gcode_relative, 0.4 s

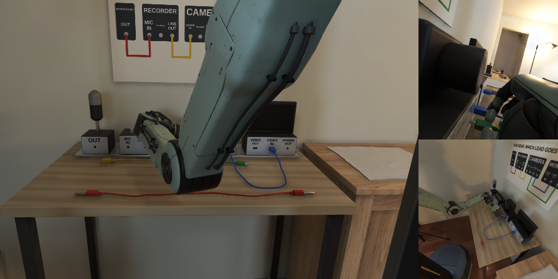R 341 -592 829, -27 -56 -79, -85 -25 47, 1, tips 23 40 128, 26 68 131, 8 54 75, -13 51 67. Base. Camera 60 289 1163, 32 -90 -30, -94 -34 3

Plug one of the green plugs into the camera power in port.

G91 G1 X4.0 Y-7.6 Z0.2 A0.0 B0.0 C0.0 S0.0
M100 (ring) 0.0 1.0 0.1
